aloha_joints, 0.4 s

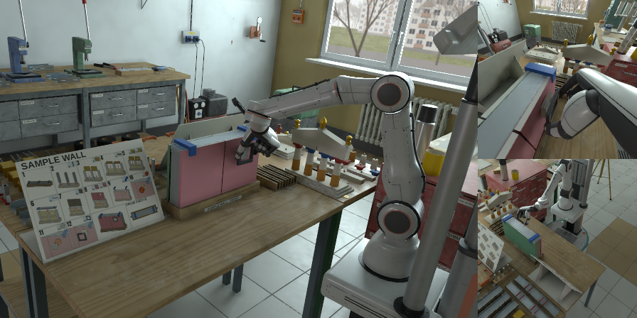R joints -9 10 106 -71 70 122, 670 -65 207, 49 -4 -87, -10 -99 -1, 51, tips 22 17 176, 21 115 178, 9 64 89, -14 61 79, -31 60 72. Torso joints 394. Base. Camera -182 1142 759, 55 -75 -36, -78 -62 9
[-0.165, 0.168, 1.847, -1.243, 1.229, 2.121, 0.37, 0.022, 0.017, 0.176, 0.021, 0.115, 0.178, 0.009, 0.064, 0.089, -0.014, 0.061, 0.079, -0.031, 0.060, 0.072, 0.394, 0.000, 0.000, 0.000]

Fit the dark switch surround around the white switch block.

[-0.146, 0.174, 1.820, -1.193, 1.221, 2.083, 0.26, 0.023, 0.029, 0.175, 0.023, 0.104, 0.177, 0.009, 0.064, 0.089, -0.015, 0.060, 0.079, -0.031, 0.060, 0.072, 0.394, 0.000, 0.000, 0.000]
